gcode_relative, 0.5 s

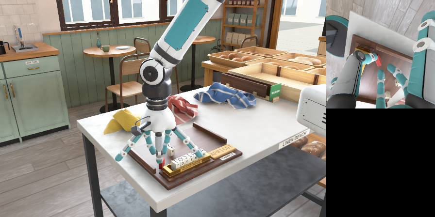R 421 435 57, -1 0 -100, 96 -28 0, 36, tips 0 -26 147, 113 -37 129, 15 21 147, -15 21 147, -113 -37 129. Base. Camera -239 643 489, 87 -30 -39, -33 -94 -2

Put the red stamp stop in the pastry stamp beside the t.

G91 G1 X0.3 Y-0.6 Z-15.7 A0.1 B-0.5 C0.5 S11.4
M100 (thumb) 0.0 7.5 -0.9
M100 (middle) -5.2 -6.7 -0.8
M100 (ring) 4.5 -6.7 -0.9
